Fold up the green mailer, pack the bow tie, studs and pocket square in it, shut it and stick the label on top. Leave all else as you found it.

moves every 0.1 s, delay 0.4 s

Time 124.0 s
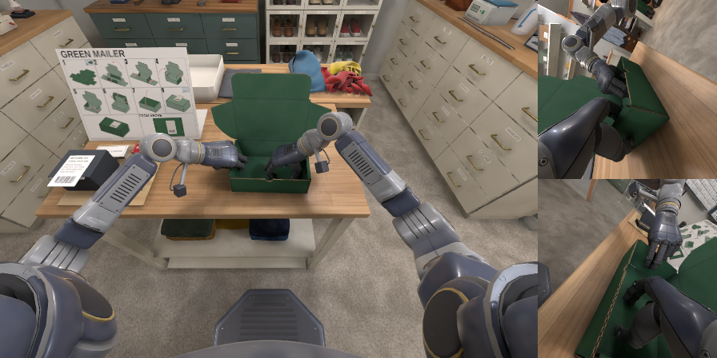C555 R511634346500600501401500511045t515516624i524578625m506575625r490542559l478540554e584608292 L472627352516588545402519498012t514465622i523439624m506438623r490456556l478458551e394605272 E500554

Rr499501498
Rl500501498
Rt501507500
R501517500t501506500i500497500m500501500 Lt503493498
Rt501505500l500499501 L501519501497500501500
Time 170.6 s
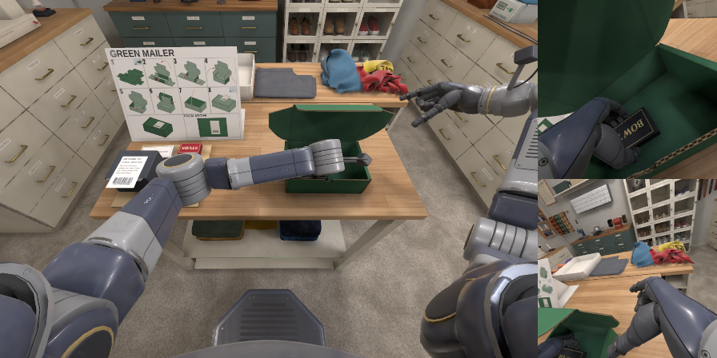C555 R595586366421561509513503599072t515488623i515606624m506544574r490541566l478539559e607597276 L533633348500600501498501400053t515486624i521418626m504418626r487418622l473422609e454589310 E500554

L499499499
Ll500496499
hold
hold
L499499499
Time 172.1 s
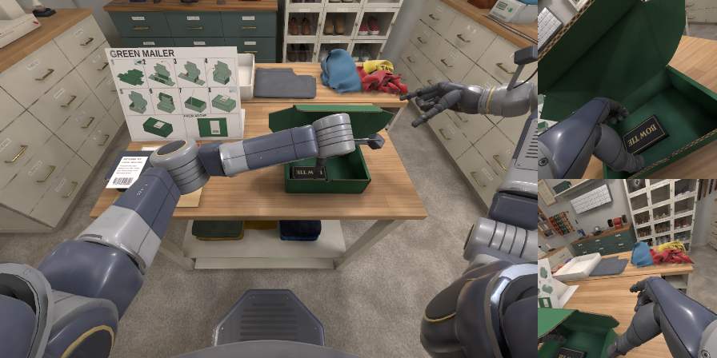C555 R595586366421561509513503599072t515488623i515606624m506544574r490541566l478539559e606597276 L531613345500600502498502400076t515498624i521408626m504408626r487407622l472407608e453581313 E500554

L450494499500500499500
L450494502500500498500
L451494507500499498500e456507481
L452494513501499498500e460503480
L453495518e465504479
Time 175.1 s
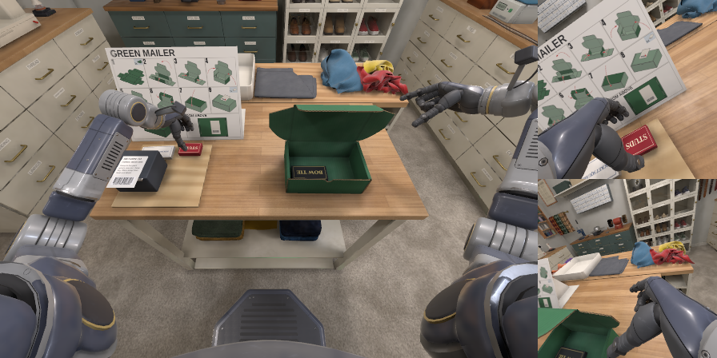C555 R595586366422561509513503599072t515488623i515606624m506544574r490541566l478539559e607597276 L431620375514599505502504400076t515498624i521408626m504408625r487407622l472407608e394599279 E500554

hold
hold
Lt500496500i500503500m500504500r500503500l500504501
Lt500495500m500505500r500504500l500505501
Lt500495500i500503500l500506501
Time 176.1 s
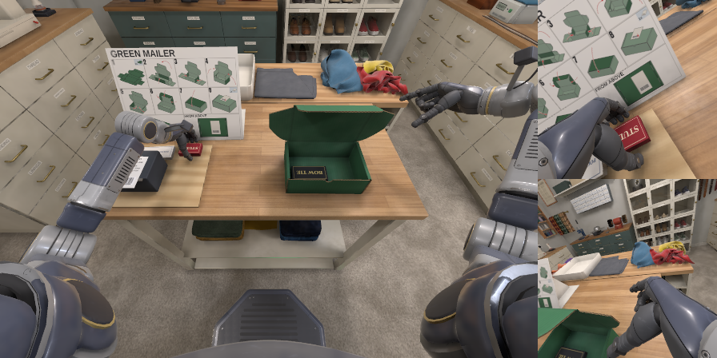C555 R595586366422561509513503599072t515488623i515606624m506544574r490541566l478539559e607597276 L431632375514599505502504400070t515495624i521410626m504412626r487410622l473414610e396604276 E500554

Lt500496500m500505500r500505500l499493498
Lt500496500i500504500m500505500r500505500l499492498
Lt500496500i500504500m500505500r500505500
Lt500501500i500504500m500501500r500505500
Li500505500r500506500
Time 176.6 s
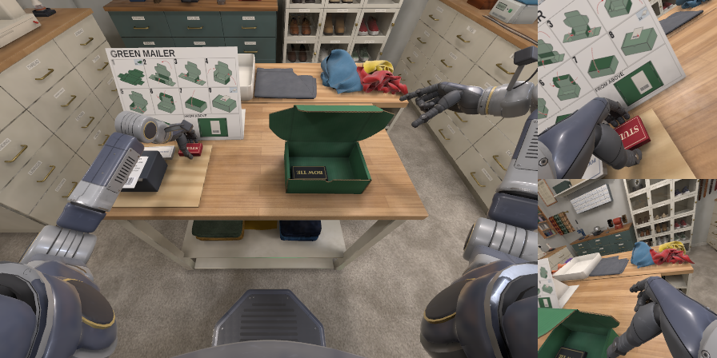C555 R595586366422561509513503599072t515488623i515606624m506544574r490541566l478539559e607597276 L431632375514599505502504400056t515488624i521415626m504419626r487417622l473417611e396604276 E500554

Li500505500r500506500
Li501506500r500501500
Li501506500
Li500501500m500501500r500501499
Lt500494499i500502499m500502499
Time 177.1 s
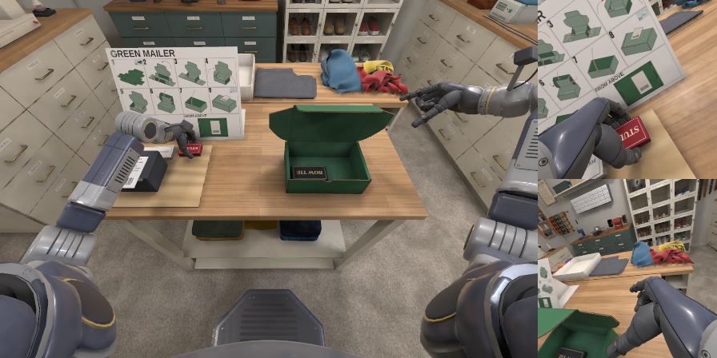C555 R595586366422561509513503599072t515488623i515606624m506544574r490541566l478539559e607597276 L431632375514599505502504400050t516487624i520421626m504423626r487424622l472410609e396604276 E500554

Lt500489499i499504499m500503499
Lt500486499i500506499m500503499
Lt500488499
Lt500488499i500508499m500504500
hold
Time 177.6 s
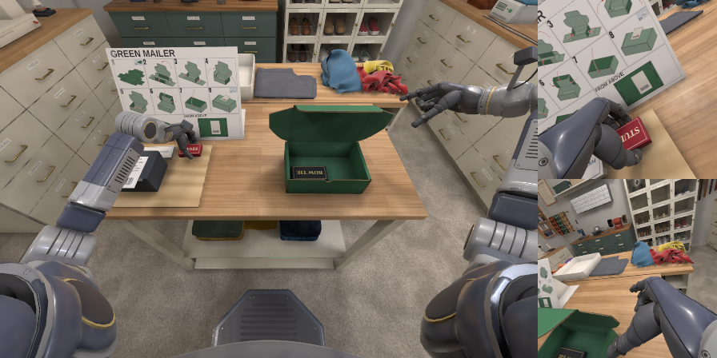C555 R595586366422561509513503599072t515488623i515606624m506544574r490541566l478539559e607597276 L431632375514599505502504400049t516488624i521425626m504424626r487426621l472410609e396604276 E500554

hold
L499476499m500503499
L499453499
L500445499e491472517
L503447497e492470517
L514456492e496477514
L527468486
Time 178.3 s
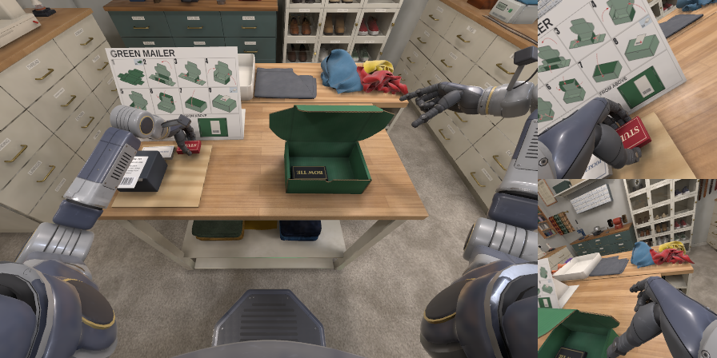C555 R595586366422561509513503599072t515488623i515606624m506544574r490541566l478539559e607597276 L430625375514599505502504400046t516486624i521425626m504425625r487426621l472410609e396602277 E500554

L539484480
L545496476500501500500
L547501475e511502511
L547502475e512500513
L547502475e516500516
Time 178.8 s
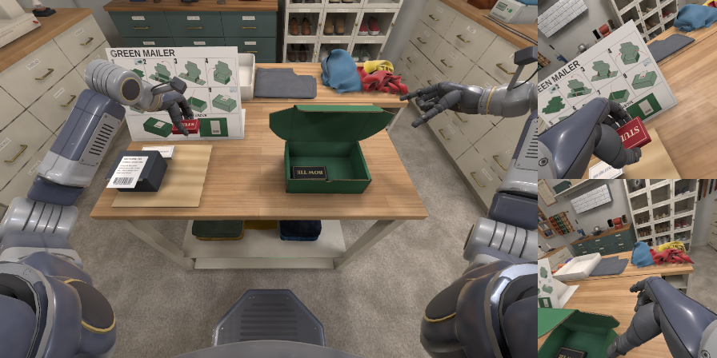C555 R595586366422561509513503599072t515488623i515606624m506544574r490541566l478539559e607597276 L439601371514599505502505400046t516486624i521426626m504425625r487426621l472410609e393590284 E500554

L547501475e519500518
L547501475e522498520
L547501476499501500500e524498521
L548502477e530496523
L548502479e533495523
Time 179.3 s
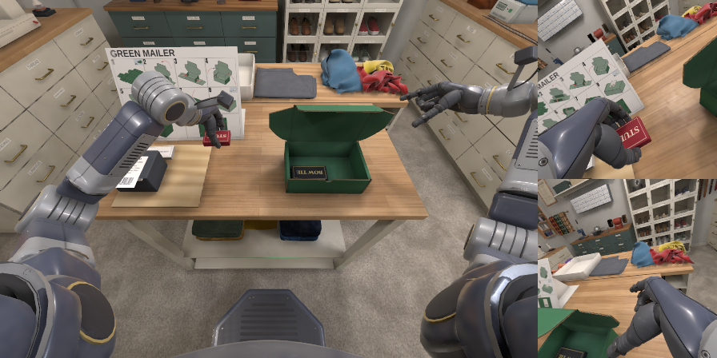C555 R595586366422561509513503599072t515488623i515606624m506544574r490541566l478539559e607597276 L463602359514599505501505400046t516486624i521426626m504425625r487426621l472410609e399591291 E500554

L549502486e537495522
L551502494e542493521
L553502499500501499500e544491519
L552502502e545491515
L552502503e546492511
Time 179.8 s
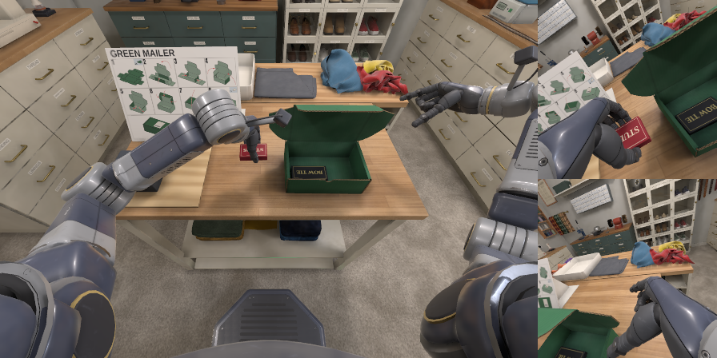C555 R595586366422561509513503599072t515488623i515606624m506544574r490541566l478539559e607597276 L493603346514599504500504400046t516486624i521426626m504425625r487426621l472410609e414589303 E500554

L552502502e547490508
L551503502e546489505
L551502503501501500500
L551503503
L551504503
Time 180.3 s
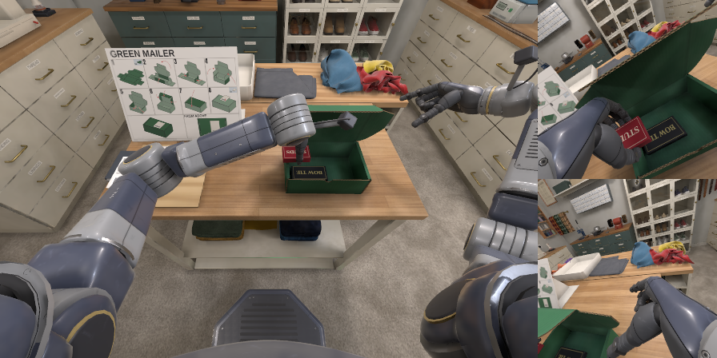C555 R595586366422561509513503599072t515488623i515606624m506544574r490541566l478539559e607597276 L519605346514599504500504400046t516486624i521426626m504425625r487426621l472410609e439584312 E500554

L546512503
L538522503e534498489
L521537504e518508491
L506546504e504518492
L498546503e499521493
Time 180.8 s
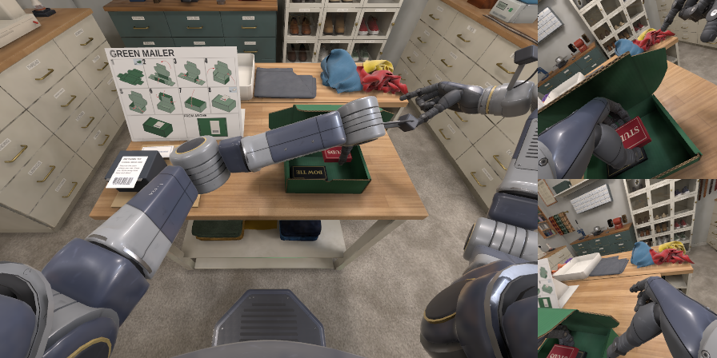C555 R595586366422561509513503599072t515488623i515606624m506544574r490541566l478539559e606597276 L552608348514599504499504400046t516486624i521426626m504425625r487426621l472410609e465579312 E500554

L497538502e499517494
L498521501t501488499i499507499r501502500
hold
hold
hold
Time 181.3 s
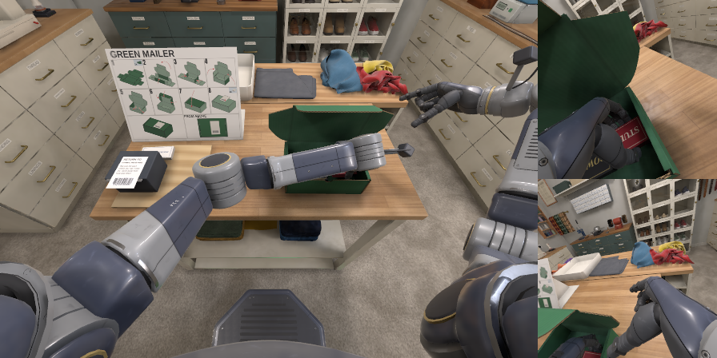C555 R595586366422561509513503599072t515488623i515606624m506544574r490541566l478539559e606597276 L560630350514599504499504400046t516486624i521426626m504425625r487426621l472410609e474584306 E500554

Lt501491499i500506499r500501500
Lt500497500i500502500m500501500
Lt500501500i500499500m500499500r500499500l500499500
Lt500502500i500498500m500497500r500497500l500498499
Lt500503500i500496500m500496500r500496500l500496499
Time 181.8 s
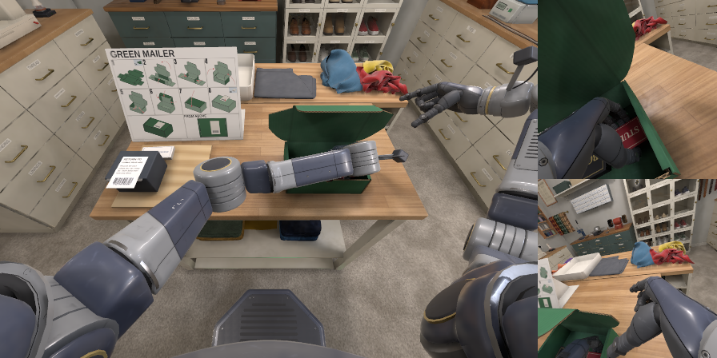C555 R595586366421561509513503599072t515488623i515606624m506544574r490541566l478539559e606597276 L560633351514599504499504400046t516486624i520425626m504425625r488426622l472410609e474587306 E500554

Lt500504500i500496500m500495500r500495500l500495498
Lt499511500i500488500m500489500r500488500l500492497
Lt499512500i500490500r500489500
Lt499512499l500498499
Lt499509499l500502501
Lt499505499l500504502
